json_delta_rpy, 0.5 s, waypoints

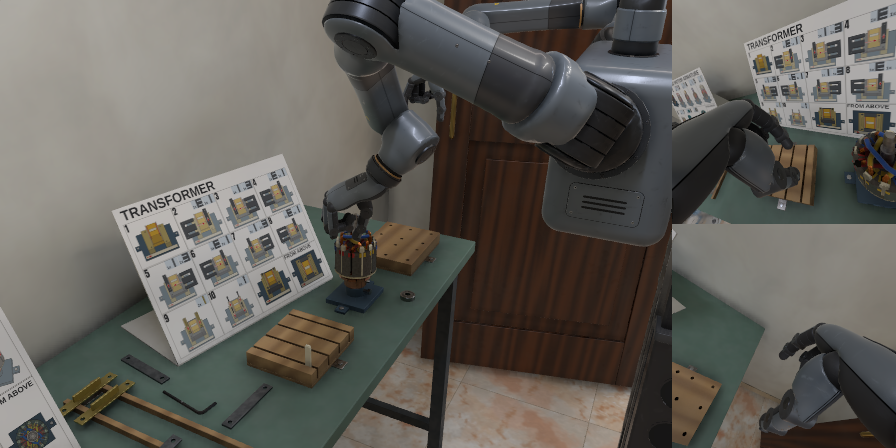R 499 -389 317, 0 0 -100, 99 -15 0, 50, tips 16 1 124, 28 91 126, 6 44 75, -13 40 66. L 467 101 210, 8 -11 -99, -85 -52 -1, 13, tips 17 -26 123, 25 -67 125, 6 -44 74, -13 -40 66. Base. Camera 16 1016 704, 41 -81 -42, -89 -46 0

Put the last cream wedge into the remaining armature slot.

{"right": {"position": {"x": -0.4, "y": 0.1, "z": -0.1}, "thumb": {"thumb_x": 0.1, "thumb_y": 0.4, "thumb_z": 0.0}, "index": {"index_x": -0.1, "index_y": 0.2, "index_z": 0.0}, "middle": {"middle_x": 0.0, "middle_y": 0.1, "middle_z": -0.1}, "ring": {"ring_x": -0.1, "ring_y": -0.2, "ring_z": -0.2}}, "left": {"position": {"x": -7.7, "y": 84.1, "z": -24.4}, "rotation": {"roll": 7.3, "pitch": -0.1, "yaw": 46.3}, "grip": 0.14, "thumb": {"thumb_x": 0.1, "thumb_y": 0.1, "thumb_z": 0.0}, "index": {"index_x": 0.0, "index_y": -0.2, "index_z": 0.0}, "middle": {"middle_x": 0.0, "middle_y": -0.3, "middle_z": 1.1}, "ring": {"ring_x": -0.2, "ring_y": 0.0, "ring_z": 0.0}}}
